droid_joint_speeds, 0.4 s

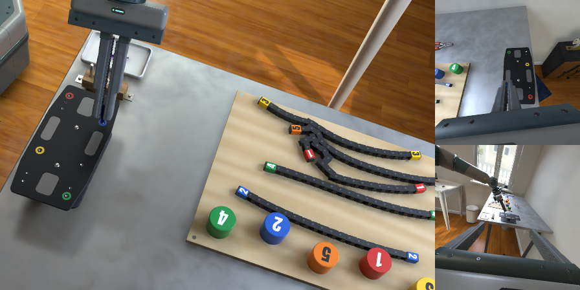R joints 26 22 -16 135 -133 73 -4, 596 -64 243, 65 70 -30, 75 -65 12, 128. L joints 85 33 -100 53 -81 43 -9, 903 297 83, 52 -25 -82, -44 -90 -1, 5. Torso joints 688. Camera 1411 152 839, -45 32 -83, 31 93 19

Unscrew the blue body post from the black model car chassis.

[0.00, 0.00, 0.00, 0.00, 0.00, 0.00, 0.00, 0.00, 0.18, -0.08, -0.39, 0.27, -0.67, -0.02, 1.54, 1.00, -0.001]
